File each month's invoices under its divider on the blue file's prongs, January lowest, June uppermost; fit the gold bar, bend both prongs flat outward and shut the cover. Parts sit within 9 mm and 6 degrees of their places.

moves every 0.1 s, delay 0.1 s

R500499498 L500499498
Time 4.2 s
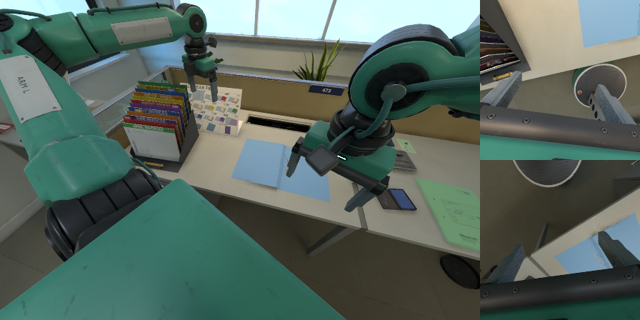C549 R538570293501600500423500564110e608489238 L465574399500600501577500436110e390524343 E540548

E492500
E471501
E440501
E407502
E377503
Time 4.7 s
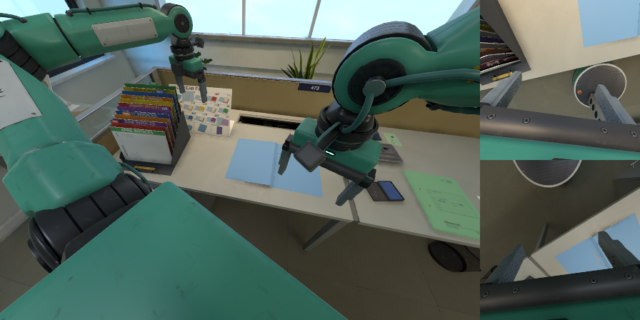C549 R529570298501600500415500553110e606489254 L441574393500600501585500448110e375524327 E532549

E356503
E346503
E346503
E358503
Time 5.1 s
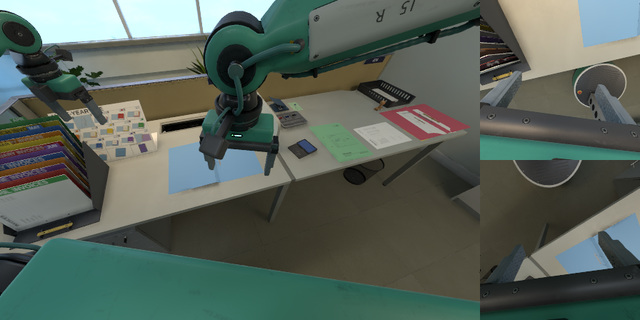C550 R487570304500600501400500497110e575488310 L361574333500600501600500504110e343524241 E498549

E380503
E411502
E446501
hold
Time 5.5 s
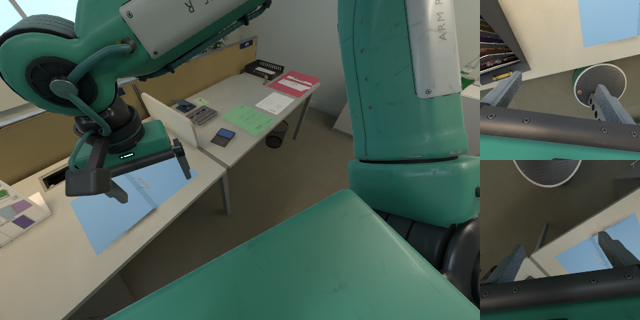C550 R454570290500600501414500449110e529488337 L329574256499600500586500551110e357523166 E469550

hold
hold
hold
hold
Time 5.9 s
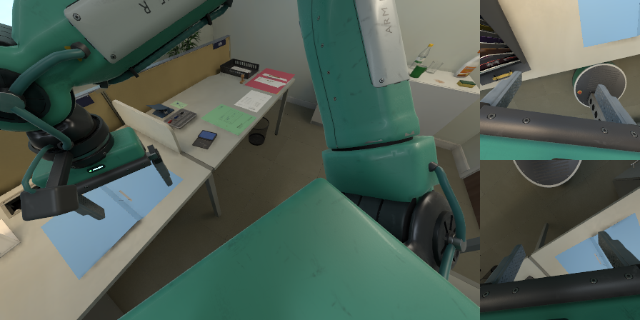C550 R450570287500600501417500444110e522488339 L328574246499600500583500556110e361523158 E466550

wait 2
B503503506
B509509517
B516516530
B522523542
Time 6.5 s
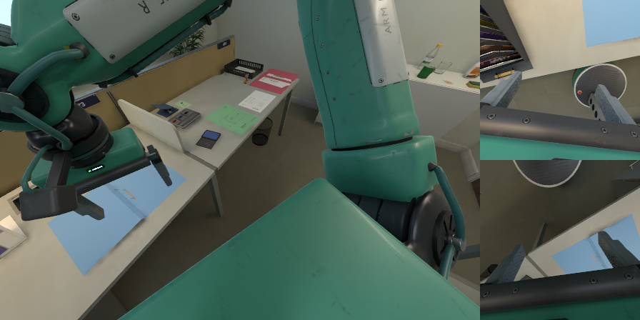C550 R450569287499600501417500444110e520488339 L328573246499600500583501556110e359523158 E466550

B528529553
B532534562
B535538570
B537542576
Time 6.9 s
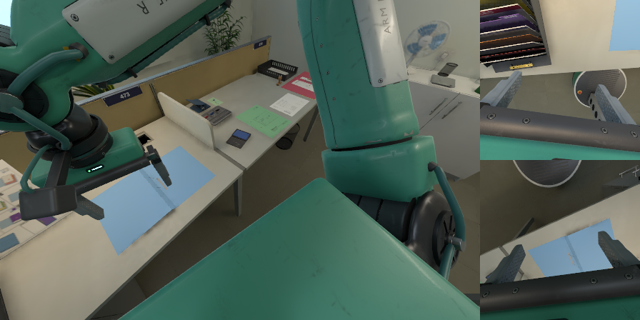C550 R450570287500600501417500444110e528488337 L328573245499600500583500556110e362523161 E466550

B539544579
B540545580
B539544579
B538542576
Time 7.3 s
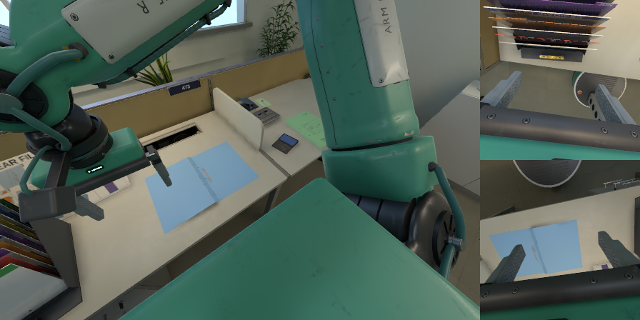C550 R450570287500600501417500444110e523488338 L328574245500600500583500556110e361524157 E466550

B535539571
B532534563
B527529554
B523524544
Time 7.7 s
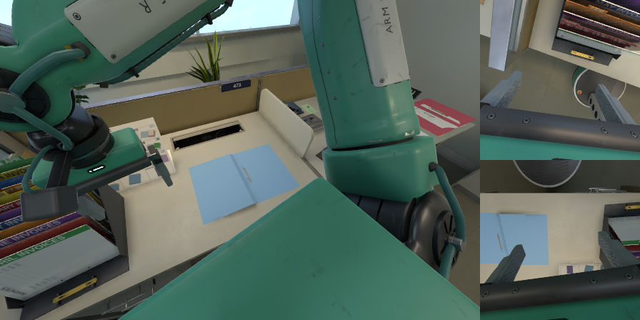C550 R451570287500600501417501444110e524488339 L329574246500600500583500556110e362524158 E466550

B517518533
B510510520
hold
hold
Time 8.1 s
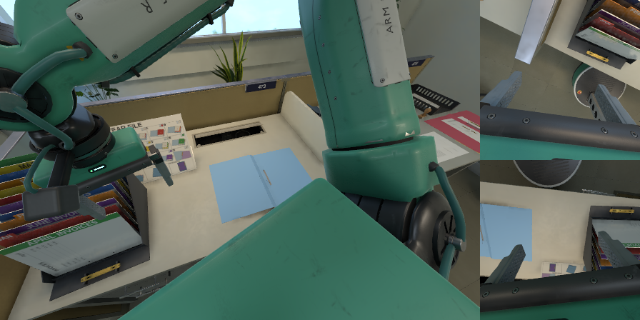C550 R451570287500600501417501444110e525488339 L329574246500600500583500556110e362523158 E466550

hold
hold
hold
hold
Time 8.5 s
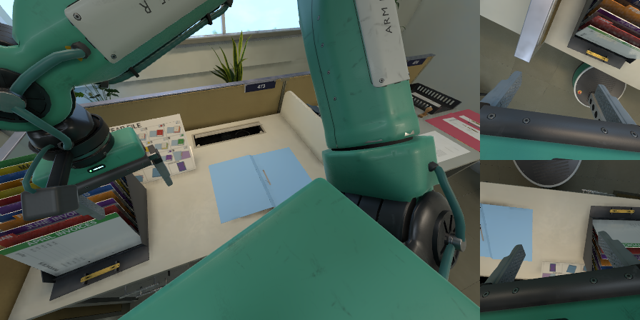C550 R450570287500600501417500444110e522488339 L328574246499600500583500556110e361523158 E466550

hold
R503499500
hold
hold
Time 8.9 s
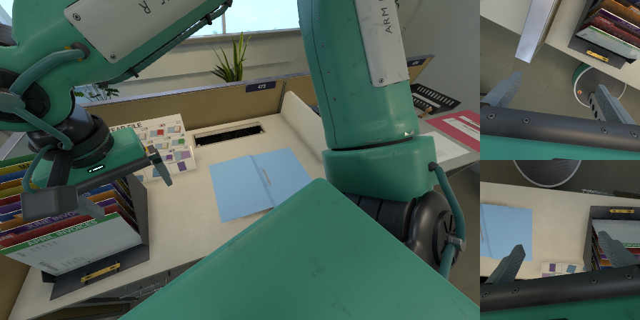C550 R450570287500600501417500444110e522488339 L328573246499600500583500556110e361523158 E466550

R506504519500508500500
R511509539500515500500
R515512550500518500500e529509517
R515512549500518500500e528508514
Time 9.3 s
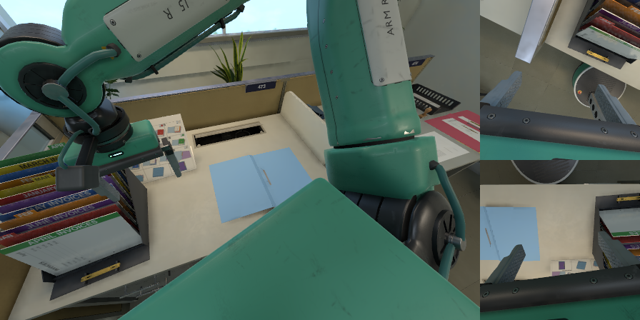C550 R454573300500600500409500459110e531491344 L328574246499600500583500556110e361523158 E466550

R514511548500519500500e526508512
R513511547501519500500
R513512547501519500500
R514512547501519500500
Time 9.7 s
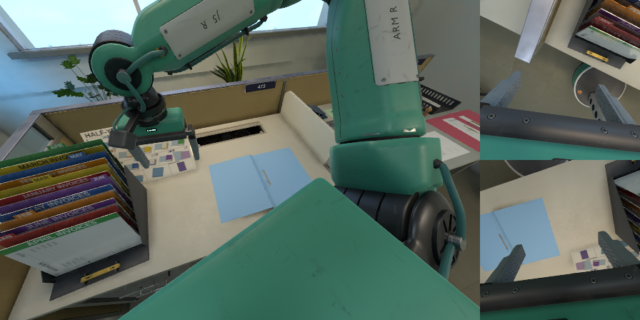C550 R459578320500600500401500486110e542495349 L328574246499600500583500556110e361524158 E466550

R516512546500519500500e522510509
R517513543501518500500e521509507
R519514539501518500500e520509506
R521515537501519500460e520510506
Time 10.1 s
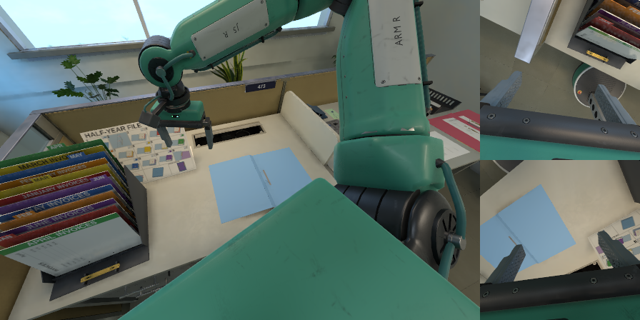C550 R465584338500600500401500513110e552499352 L328574246499600500583500556110e361524158 E466550

R523516534500519500500e522514508
R525518531500518500500e525525513
R527519528501518500500e529534516
R529520526501518500500e529532513
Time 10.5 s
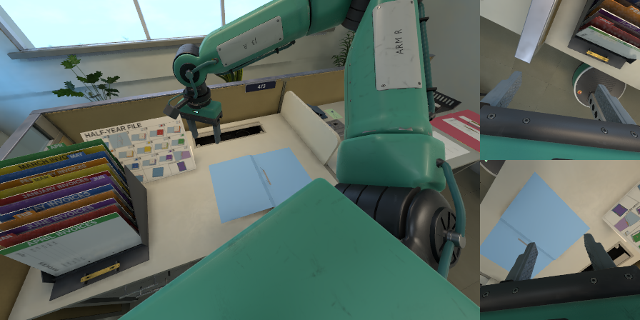C550 R475591352500600500408500539070e563508357 L328574246499600500583500556110e361523158 E466550

R531520523500519500500e531532510
R532521519500519500500e531529506
R534523516500519500500e533530503
R536523514501518500500e534532501
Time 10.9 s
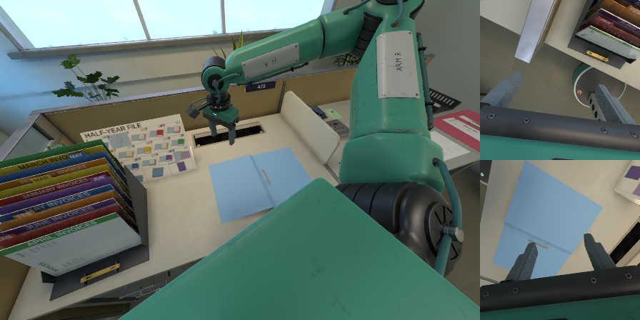C550 R488601360500600500422500563070e577521359 L328574245499600500583500556110e361524158 E466550

R538524512501518500500e536533498
R539525510500519500500e536533495
R540526509500519500500
R539525509500518500500e534528489
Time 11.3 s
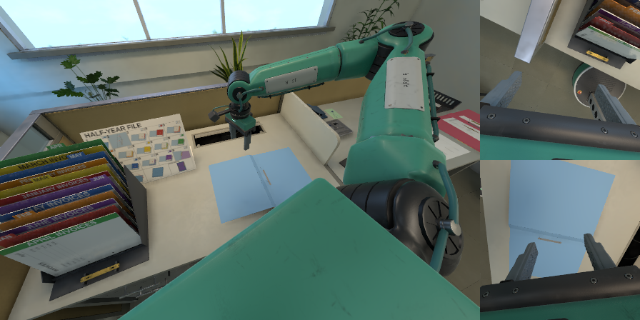C550 R503612365500600500442500582070e593535357 L328573246499600500583500556110e360524157 E466550

R539525509500518500500e533529487
R538526508500518499500
R534529507500516500500
R527531506500513500500e520522489
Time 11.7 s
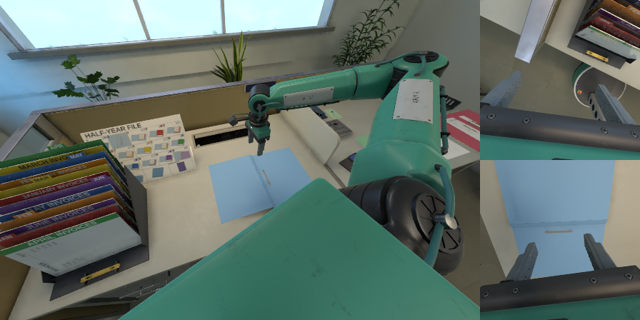C550 R518623369500600500464500593070e606545351 L328574246499600500583500556110e360524158 E466550

R516520503501508500500e510516494
R506507501
hold
hold
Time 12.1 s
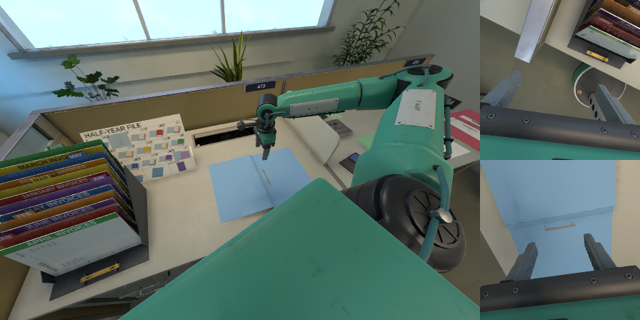C550 R522629370500600500471500596070e610549349 L328573246499600500583500556110e360523158 E466550

hold
R501499499
hold
R501498498
hold
R501499499
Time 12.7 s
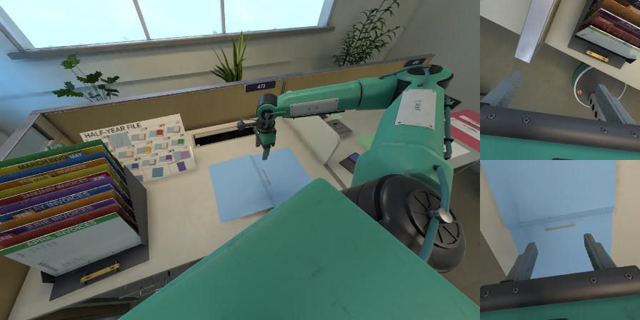C550 R522628370500600500471500596070e610549349 L328573246499600500583500556110e360523158 E466550

hold
hold
R502519498
R502540497
R502550497499500500500
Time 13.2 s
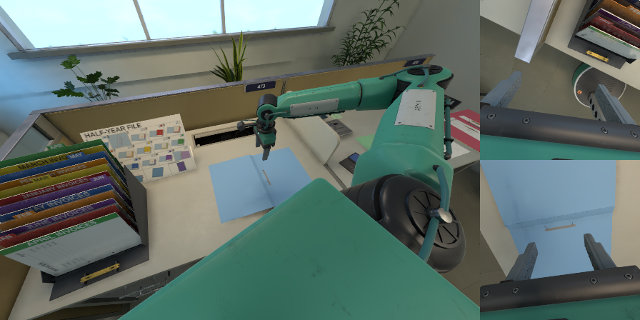C550 R523636369500600500471500596070e608551350 L328573246499600500583500556110e360523158 E466550

R502549497e487516510
R502548497500500500500e488517510
R502548496
R502545496
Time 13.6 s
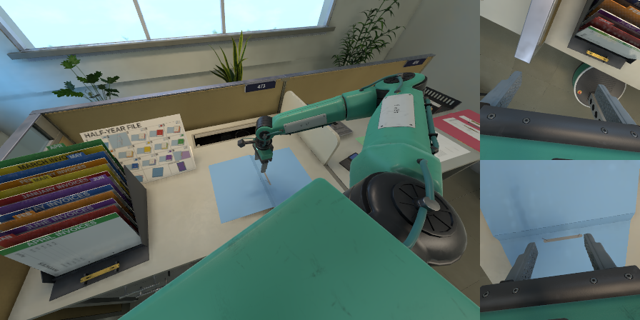C550 R523654368501600499471501596070e603557354 L328573246499600500583500556110e360523158 E466550

R501541497
R501533498
R501525499
R503511500e499508500
